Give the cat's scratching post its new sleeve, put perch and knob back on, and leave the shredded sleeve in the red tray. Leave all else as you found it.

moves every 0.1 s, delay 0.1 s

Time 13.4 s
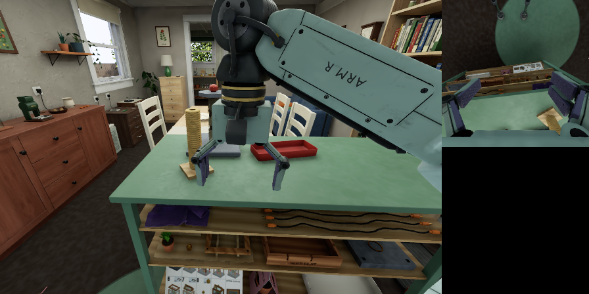C525 R507548320500600500402500520120e570531273

hold
R500498500
R500492500e500492500
R500485500e500484500
R500478500e500479500
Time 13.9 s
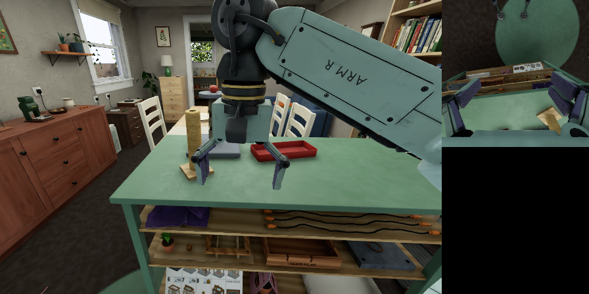C525 R507547320500600500402500520120e570531273

R500474500e498477501
R500475500e499478500
R500479500e500479500
R500480500e500480500
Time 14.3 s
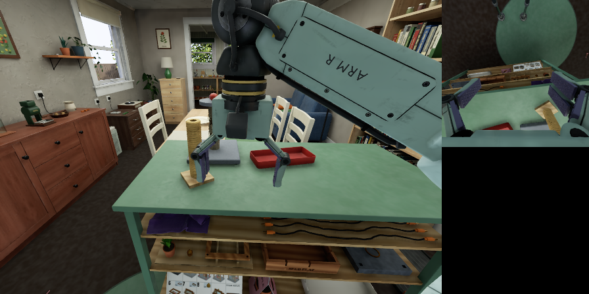C525 R507546320500600500402500520120e570531273

R500480500e500480500
R500481500e500480500
R500481500e501480500
R500480500e500479500
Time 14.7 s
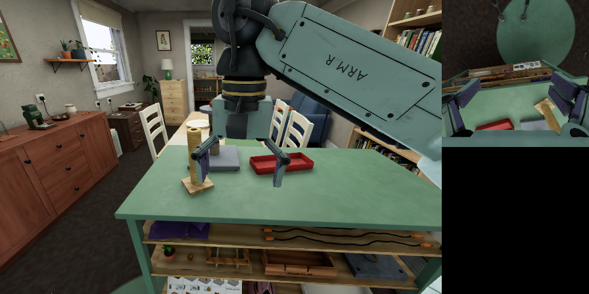C525 R507546320500600500402500520120e570530273

R500480500e500479500
R500484500e502481500
R500491500e502488500
hold
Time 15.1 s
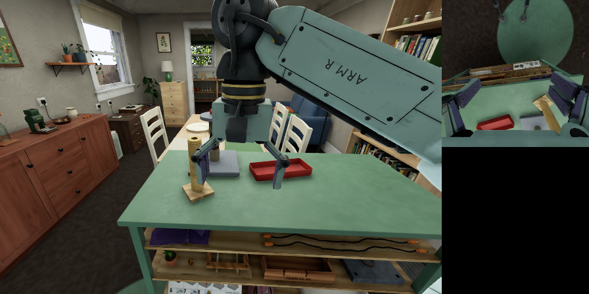C525 R507547320500600500402500520120e570531273

hold
hold
hold
hold
B502502499
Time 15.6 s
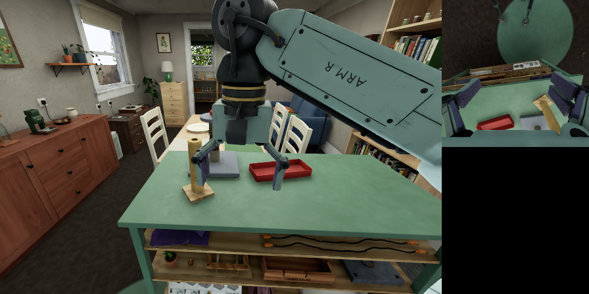C525 R507548320500600500402500520120e570531273

B506506498
B513512496
B519518493
B525524491
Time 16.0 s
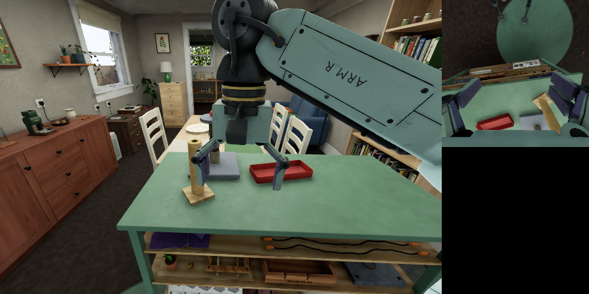C525 R507547320500600500402500520120e571531272

B531529489
B535533488
B539536487
B541538486
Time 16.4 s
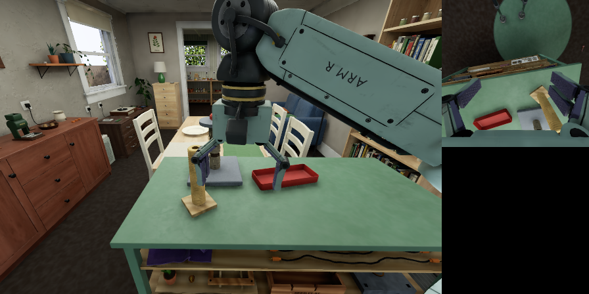C525 R507548320500600500402500520120e571531273

B544541484
B545542484
B545541485
B543540485
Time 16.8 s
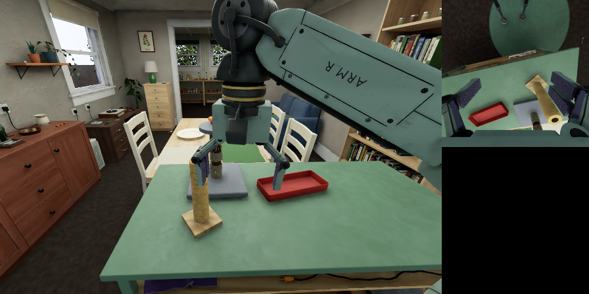C525 R507547320500600500402500520120e572531270

B542539485
B539536486
B535532488
B530528490
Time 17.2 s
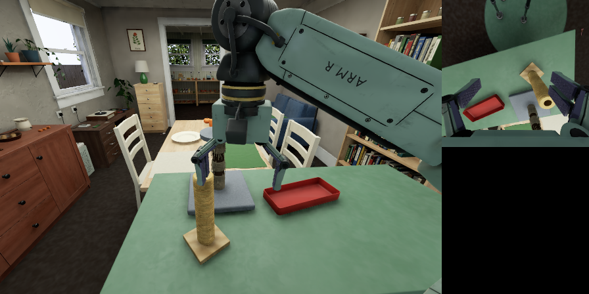C525 R507548320500600500402500520120e572531271

B524523492
B519518493
B513512495
B507506497
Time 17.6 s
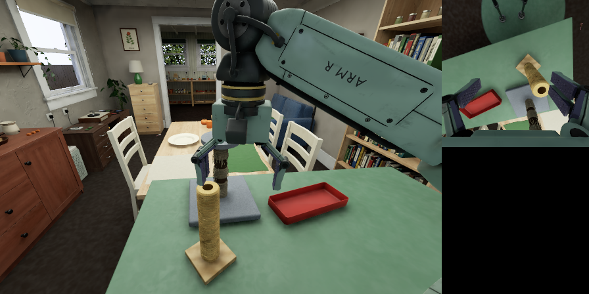C525 R507547320500600500402500520120e571531272

hold
hold
hold
hold
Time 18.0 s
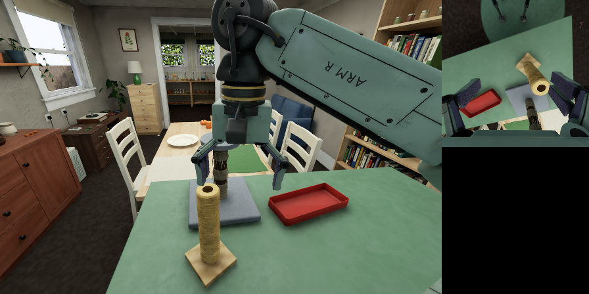C525 R507547320500600500402500520120e570531273

hold
hold
R507504511501511502491
R514509523502523504475
R521513535503534506500
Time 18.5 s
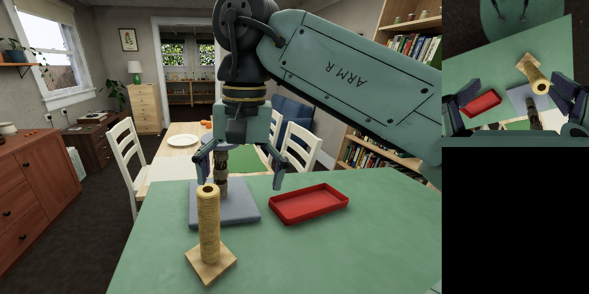C525 R508548322499600501403499526120e571531272

R523514543504542508466e508509497
R521512548504547509500e507514508
R516510550503548510472e504514515
R508506550503548510500e500512520
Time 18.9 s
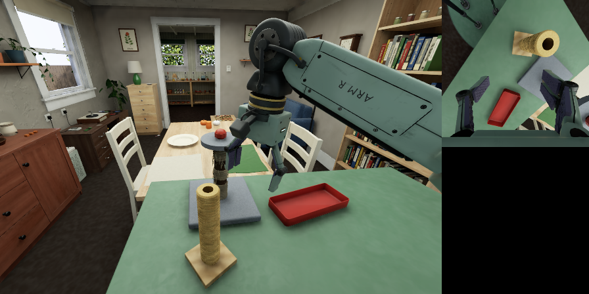C525 R517553339491599508434488574092e574534272

R501501551502547511485e495507523
R494497551502546512500e492508529
R488493552501547513500e488507532
R481489552501546514500e482507537
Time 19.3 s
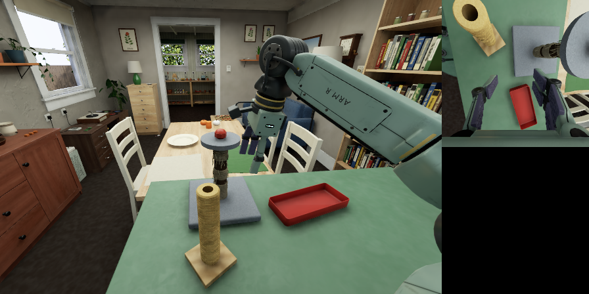C525 R518554360484597519500481598068e572538282

R474484553501546516500e477506540
R470482551501544516500e472502537
R469482548501541515500e469501536
R474485538501533512500e472499528
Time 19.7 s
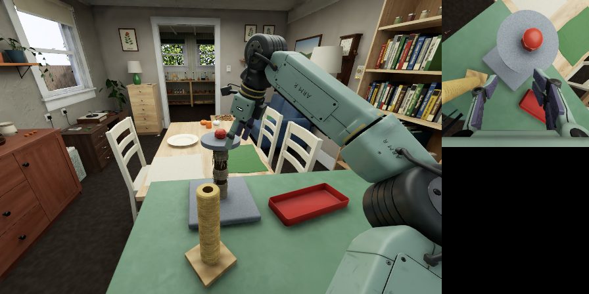C525 R509549382479593531564489576068e562540298

R481489527501523509500
R490493514501512505500
R496497505501504502500
R499499501
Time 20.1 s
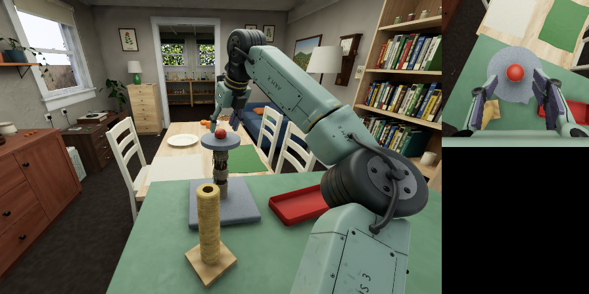C525 R501544395480590538588500548068e552539307

hold
hold
hold
R498502502496500498500
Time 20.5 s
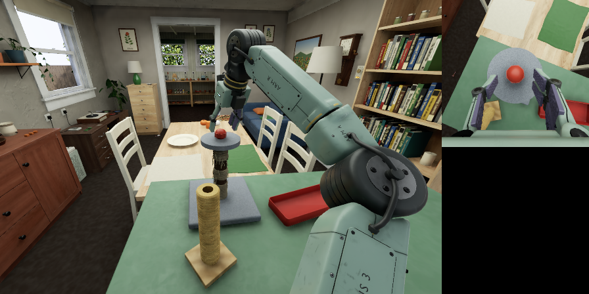C525 R501544395479590539588500548068e553539306

R497505505491500495494
R496508508486500492500
R496511508484500491490
R496510505485500492500
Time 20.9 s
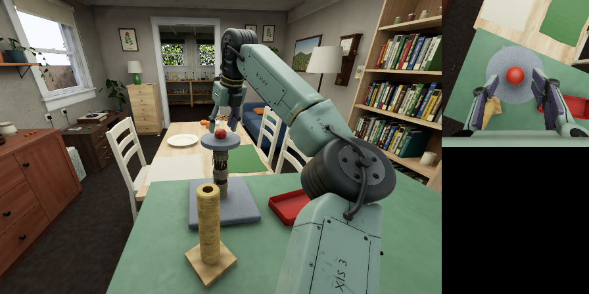C525 R500546397487596524588500548060e537536314

R497509503488500493496
R499507502492500495500
R500505501495501497500
R500504500497501498500
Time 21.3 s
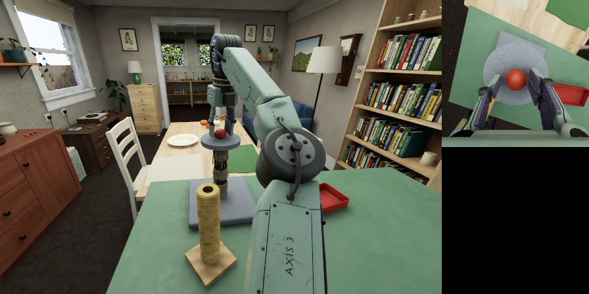C525 R499550398495599509588500548053e526536319

R500502500498500499479
hold
hold
hold
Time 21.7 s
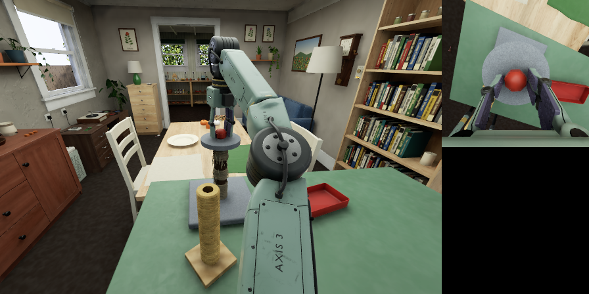C525 R499551398496600506588501548043e523536320

R500500500
hold
hold
hold
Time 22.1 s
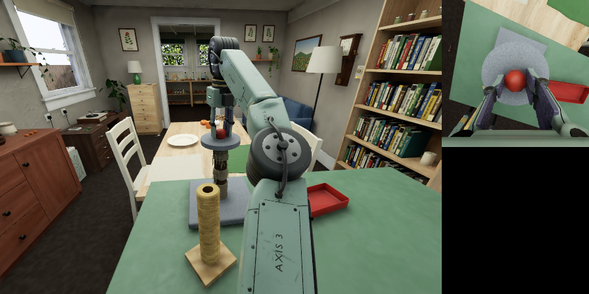C525 R499551399496600506588500548040e523536320

hold
hold
R500500500501478498500e500497498
R500500500502456497500
R500500500502446496500
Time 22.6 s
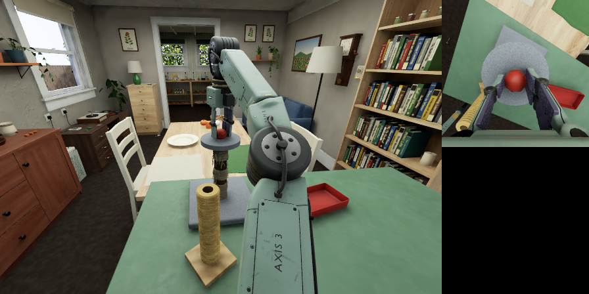C525 R499551399496600506576500565040e522536320

R500500500503446495500
R500500500503446495500
R500500500503446496500e503498497
R500500500504446496500
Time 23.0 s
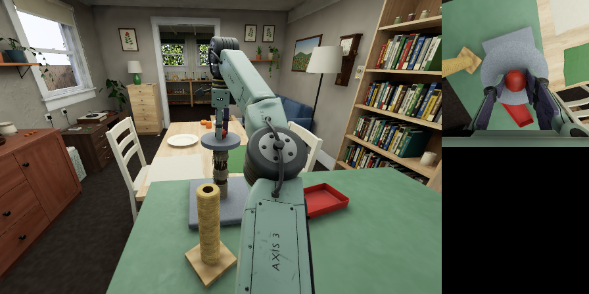C525 R499551398496600504507496600040e521536321

R500500500504446496500
R500500501504446497500
R500500501503445497500
R500500501503446497500e503498498
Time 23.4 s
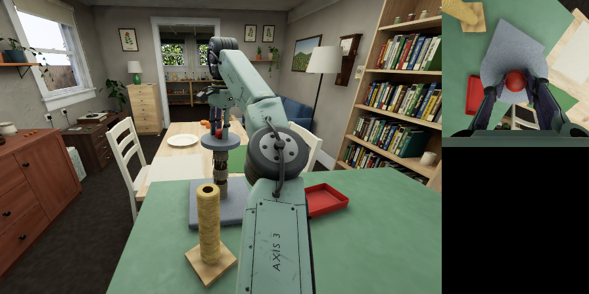C525 R499551398497600505433494574040e522536320

R500500501503446497500
R500500501502447497500
R500500501502449497500
R500500501502467498500
